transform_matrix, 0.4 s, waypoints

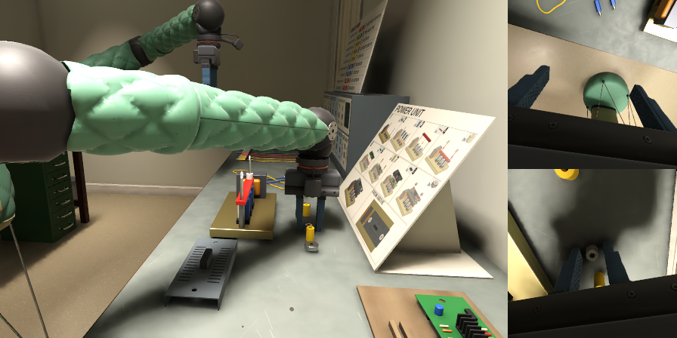R 936 -25 815, -1 0 -100, 100 -6 -1, 30. L 671 310 1091, 0 1 -100, 0 -100 -1, 110. Camera 841 -711 1107, -4 97 -24, 100 4 1
right matrix: 0.055 0.998 -0.006 0.936 0.998 -0.055 -0.001 -0.025 -0.001 -0.006 -1.000 0.815; gripper: 0.030
left matrix: 1.000 -0.001 -0.002 0.671 -0.001 -1.000 0.009 0.310 -0.002 -0.009 -1.000 1.091; gripper: 0.110

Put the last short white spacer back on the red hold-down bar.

right matrix: 0.055 0.998 0.002 0.936 0.998 -0.055 0.000 -0.026 0.000 0.002 -1.000 0.815; gripper: 0.000
left matrix: 1.000 -0.001 -0.001 0.671 -0.001 -1.000 0.010 0.310 -0.001 -0.010 -1.000 1.091
